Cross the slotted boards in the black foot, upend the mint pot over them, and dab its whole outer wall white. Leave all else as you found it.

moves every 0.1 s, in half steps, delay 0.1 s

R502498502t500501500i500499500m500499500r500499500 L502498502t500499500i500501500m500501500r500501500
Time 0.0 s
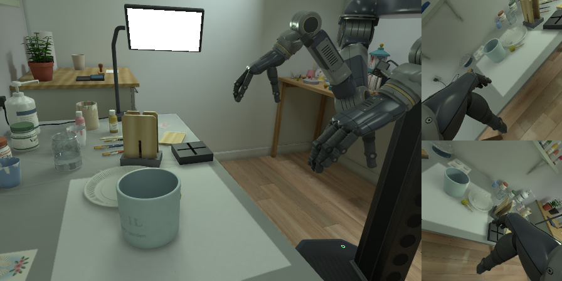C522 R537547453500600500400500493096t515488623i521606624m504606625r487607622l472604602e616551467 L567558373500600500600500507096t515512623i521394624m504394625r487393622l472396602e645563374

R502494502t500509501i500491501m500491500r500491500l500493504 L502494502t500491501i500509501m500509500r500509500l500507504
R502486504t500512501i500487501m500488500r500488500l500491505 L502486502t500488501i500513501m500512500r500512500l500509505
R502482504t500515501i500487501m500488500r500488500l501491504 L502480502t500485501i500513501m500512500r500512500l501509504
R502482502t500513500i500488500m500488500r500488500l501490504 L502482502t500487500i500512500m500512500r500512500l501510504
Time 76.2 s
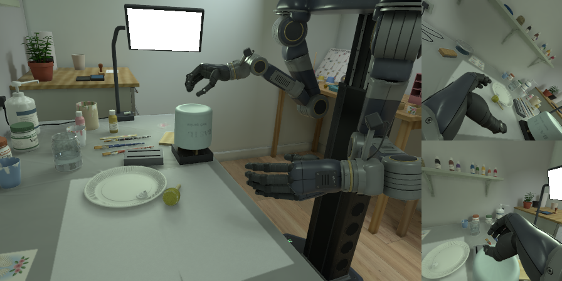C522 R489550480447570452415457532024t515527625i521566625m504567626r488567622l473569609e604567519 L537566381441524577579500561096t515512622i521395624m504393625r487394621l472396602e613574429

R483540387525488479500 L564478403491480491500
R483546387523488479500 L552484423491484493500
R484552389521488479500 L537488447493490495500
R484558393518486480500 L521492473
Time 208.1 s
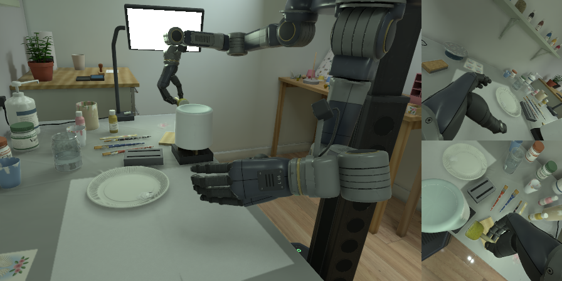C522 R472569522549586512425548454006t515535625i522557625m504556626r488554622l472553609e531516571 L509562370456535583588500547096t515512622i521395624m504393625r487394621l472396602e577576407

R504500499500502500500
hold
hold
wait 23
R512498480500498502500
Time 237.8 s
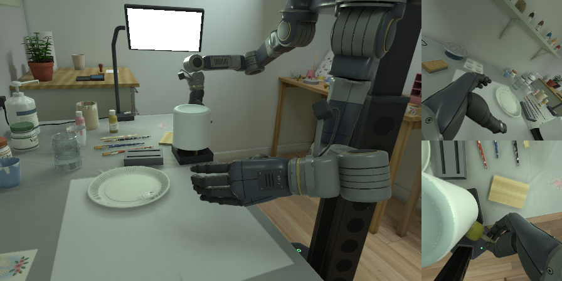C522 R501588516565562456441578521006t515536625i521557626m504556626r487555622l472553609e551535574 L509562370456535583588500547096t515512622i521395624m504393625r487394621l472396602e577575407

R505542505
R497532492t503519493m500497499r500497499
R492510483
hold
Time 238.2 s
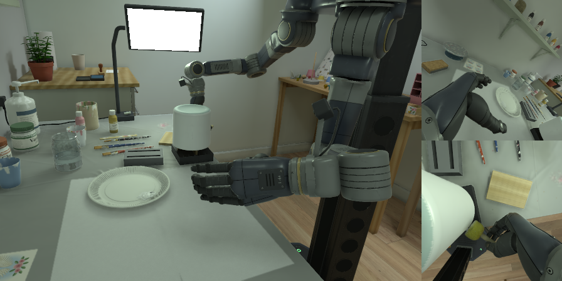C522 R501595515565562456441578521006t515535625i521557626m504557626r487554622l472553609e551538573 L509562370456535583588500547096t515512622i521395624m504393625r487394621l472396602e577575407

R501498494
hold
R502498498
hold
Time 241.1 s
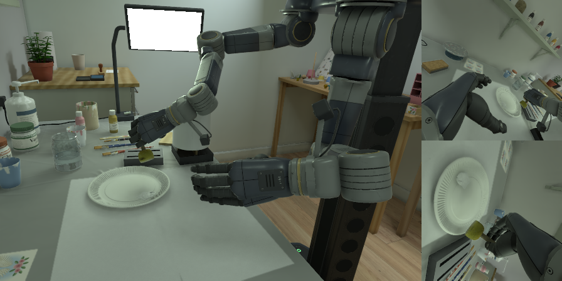C522 R453584442438551560438515423006t515535625i521557626m504556626r487554622l472553609e503518501 L509562370456535583588500547096t515512622i521395624m504393625r487394621l472396602e577575407

R535518380526462527500e534524387
R534524391523466525500e543526398
R526536424518474518500
R517544457511482511500
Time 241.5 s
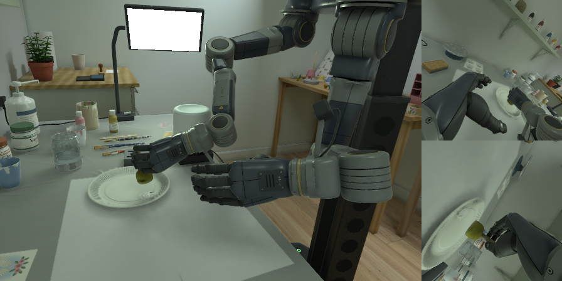C522 R458588419419530550454520414006t515535625i521557626m504556626r487554622l472553609e509521483 L509562370456535583588500547096t515512622i521395624m504393625r487394621l472396602e577575407

R508544485
R502536500
R501518504
hold
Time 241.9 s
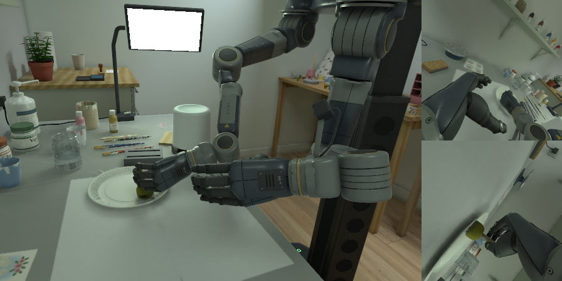C522 R459596416415525547457522412006t515535625i521557626m504556626r487554622l472553609e515528477 L509562370456535583588500547096t515512622i521395624m504393625r487394621l472396602e577575407

hold
R502500504500500500500
hold
hold
R500500502
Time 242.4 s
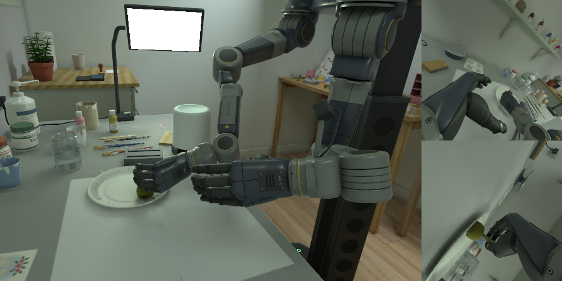C522 R459596416415525547458522412006t515535625i521557626m504556626r487554622l472553609e515528477 L509562370456535583588500547096t515512622i521395624m504393625r487394621l472396602e577575407

hold
hold
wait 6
R502480502
R503460506498502500500
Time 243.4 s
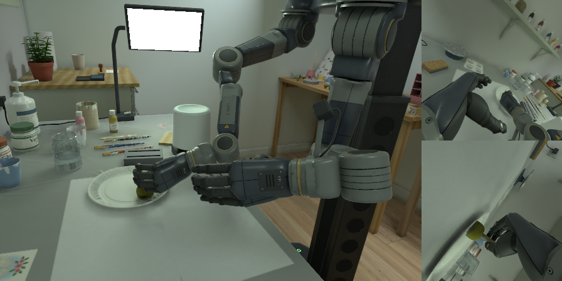C522 R459595416415525547458522412006t515535625i521557626m504556626r487554622l472553609e514527477 L509562370456535583588500547096t515512622i521395624m504393625r487394621l472396602e577575407

R497444527490510497500
R495438551479522495500e464462547
R491444582471532494500e462466563
R492454606464540491500e464478583
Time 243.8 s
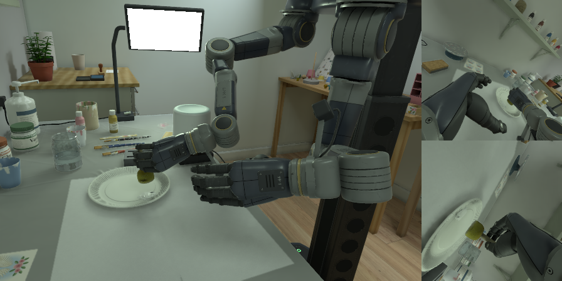C522 R458584426424535554446512417006t515535625i521557626m504556626r487554622l472553609e507520487 L509562370456534583588500547096t515512622i521395624m504393625r487394621l472396602e577575407

R491460618462542487500e469484601
R492464622462542485500e478488608
R490466624462540485500e487486617
R492466626464540485500
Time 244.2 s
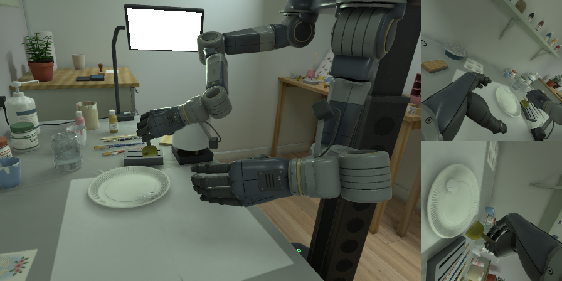C522 R457577452447560560424497435006t515535625i521557626m504556626r487554622l472553609e502517512 L509562370456535583588500547096t515512622i521395624m504393625r487394621l472396602e577575407

R494468628463540483500
R494468628463540481500e525496628
R497470630463540481500e536492624
R499472631465540480500e550496621
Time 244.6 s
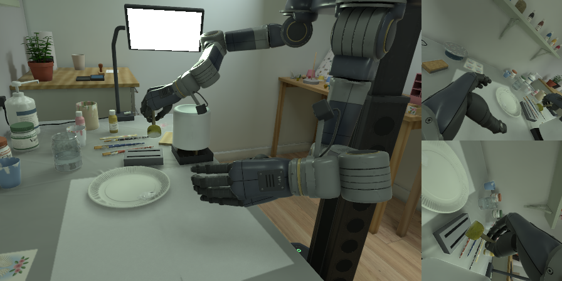C522 R457571480474581552408494462006t515535625i521557626m504556626r487554622l472553609e507515540 L509562370456535583588500547096t515512622i521395624m504393625r487394621l472396602e577576407

R501474631465538478500e564500617
R503474633465538478500e572502606
R507476632467538478500e577504593
R513478631467538478500e579506578
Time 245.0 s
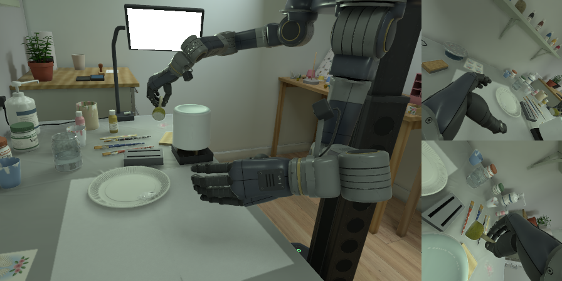C522 R458566508501595532401504490006t515535625i521557626m504556626r487554622l472553609e522516563 L509562370456535583588500547096t515512622i521395624m504393625r487394621l472396602e577575407

R519478631467538476500e579504568
R527480630469536476500e578504556
R540482624469536476500e579504548
R559486611469538476500
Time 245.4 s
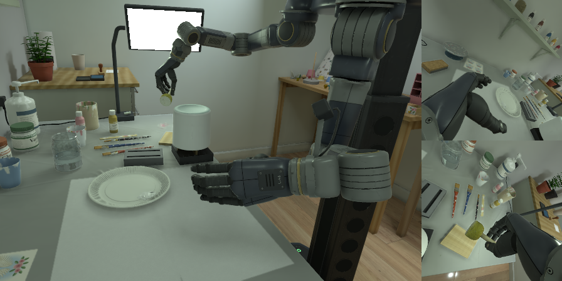C522 R465562534523597504404522515006t515535625i521557626m504556626r487554622l472553609e540517577 L509562370456535583588500547096t515512622i521395624m504393625r487394621l472396602e577575407

R586496571471538476500
R608504526473538475500
R612512477473538475500e562530510
R605518442472538473500e549534502
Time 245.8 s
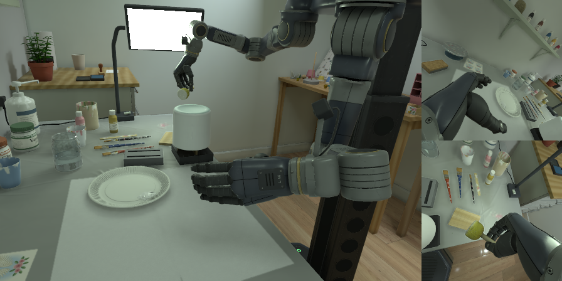C522 R486562541537589474417544534006t515535625i521557626m504556626r487554622l472553609e557523582 L509562370456535583588500547096t515512622i521395624m504393625r487394621l472396602e577575407

R597520421474538473500e533542492
R591522411476538473500e528548486
R587524408477536475500e529538488
R581522409477536477500e529522494
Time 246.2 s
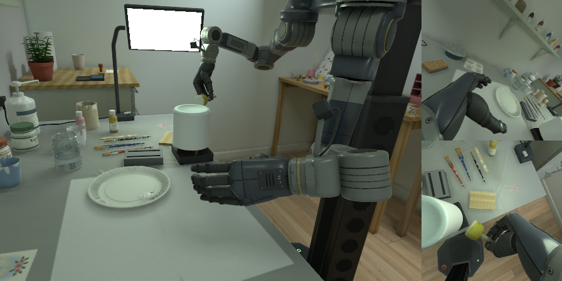C522 R506566523541574447438565544006t515535625i521557626m504556626r487554622l472553609e565532580 L509562370456535583588500547096t515512622i521395624m504393625r487394621l472396602e577575407

R567518423481530480500e523518493
R551512443488522483500
R528506468493512491500
hold
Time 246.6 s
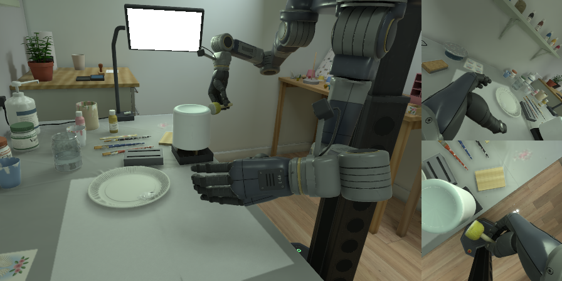C522 R516569510538564433454576546006t515535625i521557626m504556626r487554622l472553609e569535579 L509562370456535583588500547096t515512622i521395624m504393625r487394621l472396602e577575407

hold
hold
hold
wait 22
R489500489498500502500
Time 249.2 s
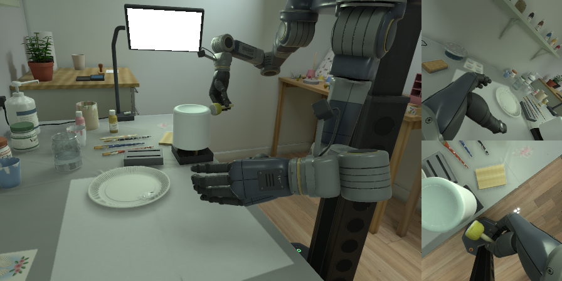C522 R517569509538563433455577546006t515535625i521557626m504556626r487554622l472553609e570536578 L509562370456535583588500547096t515512622i521395624m504393625r487394621l472396602e577575407

R477500479499502504500
R473500477499502504500
R480500482m500496498r501497499
R498498496
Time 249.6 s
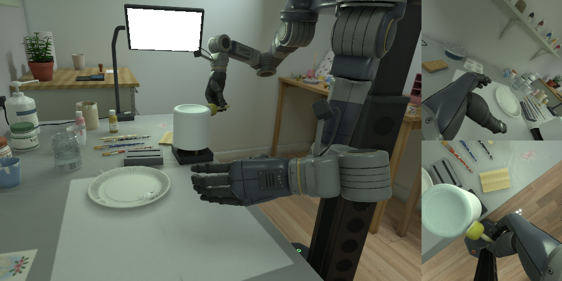C522 R511569505537563432453576545006t515535625i521557626m504556626r487554622l472553609e564537577 L509562370456535583588500547096t515512622i521395624m504393625r487394621l472396602e577575407

R513502508
R515524510
R506544503
R493534495
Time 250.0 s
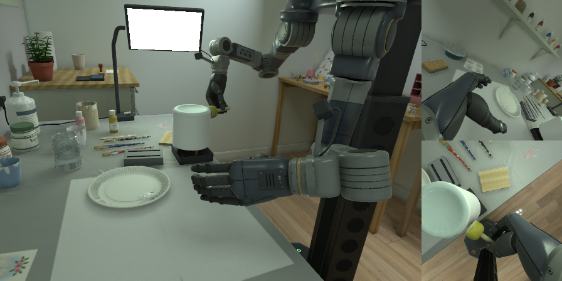C522 R513574507536563431453576545006t515535625i521557626m504556626r488554622l472553609e568540576 L510562370456535583588500547096t515512622i521395624m504393625r487394621l472396602e577575407

R487510490
R498498496
R513502506
R515524510e524504501
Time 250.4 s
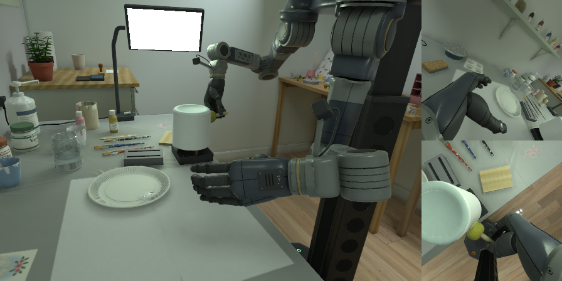C522 R512576506536563431453576545006t515535625i521557626m504556626r488554622l472553609e568540576 L509562370456535583588500547096t515512622i521395624m504393625r487394621l472396602e577575407

R507544505e518510496
R493532495
R486508488
R498498496
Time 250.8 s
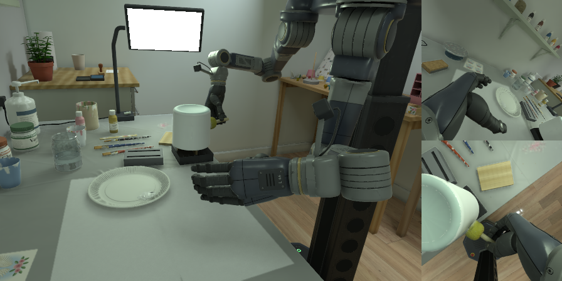C522 R511582506536563431453576545006t515535625i521557626m504556626r488554622l472553609e568542575 L509562370456535583588500547096t515512622i521395624m504393625r487394621l472396602e577576407

R513502508
R515524510
R506544503
R493532493
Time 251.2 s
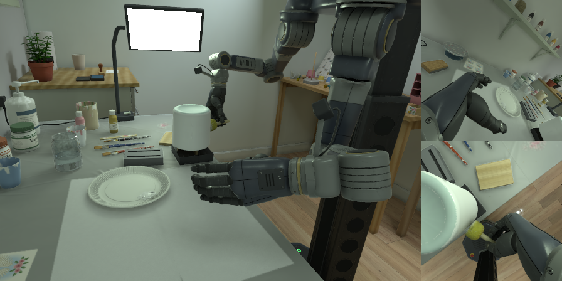C522 R513585507536563431453576545006t515535625i521557626m504556626r488554622l472553609e572543574 L509562370456535583588500547096t515512622i521395624m504393625r487394621l472396602e577576407

R486510488
R498498496
R513502508
R515524510
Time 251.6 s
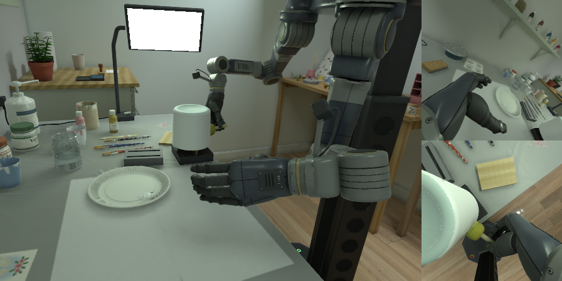C522 R512588506536563431453576545006t515535625i521557626m504556626r488554622l472553609e571545573 L509562370456535583588500547096t515512622i521395624m504393625r487394621l472396602e577576407

R507542505
R493532493
R486510488
R504498503e502492504
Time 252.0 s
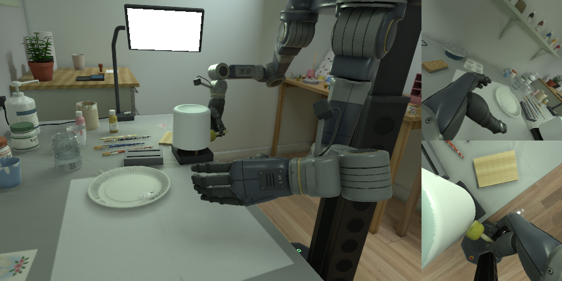C522 R512595506537563431453576545006t515535625i521557626m504556626r488554622l472553609e572547572 L509562370456535583588500547096t515512622i521395624m504393625r487394621l472396602e577576407

R527496525502498502500
R524492545506482503500
R504488558513464506500
R466484561520452512500
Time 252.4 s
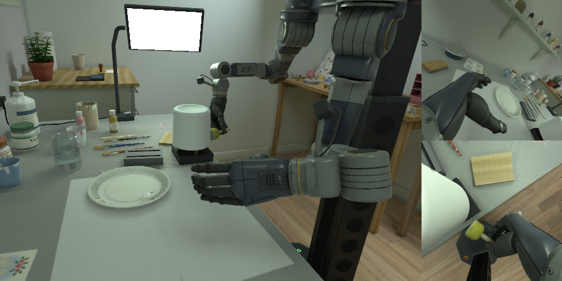C522 R515593515543567440445572542006t515535625i521557626m504556626r488554622l472553609e575541575 L510562370455535583588500547096t515512622i521395624m504393625r487394621l472396602e577575407

R432480553520448514500
R412476540520446516500e405450514
R407474526520446518500e402450505
R403474513521448521500e406456494
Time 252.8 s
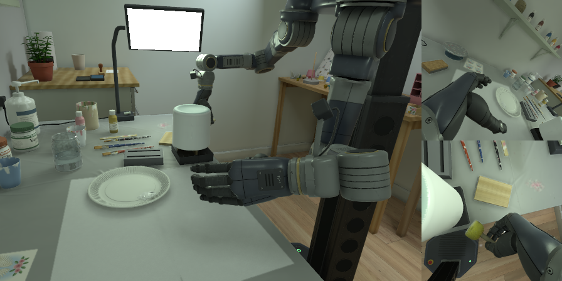C522 R498589525553580471424560525006t515535625i521557626m504556626r488554622l472553609e556531578 L509562370456535583588500547096t515512622i521395624m504393625r487394621l472396602e577575407

R399474501521448523500e413462485
R399474485521448523500e414466475
R401476469521450525500e415468467
R406480448520450528500e420472460
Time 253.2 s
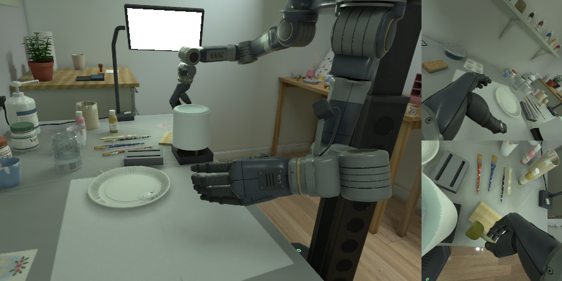C522 R475584524543590504410543501006t515535625i521557626m504556626r488554622l472553609e537523573 L509562370456535583588500547096t515512622i521395624m504393625r487394621l472396602e577575407

R416482430520450528500e423476452
R430486412522452529500e426482443
R442490399522454531500e431488436
R459494386522454531500e437490432
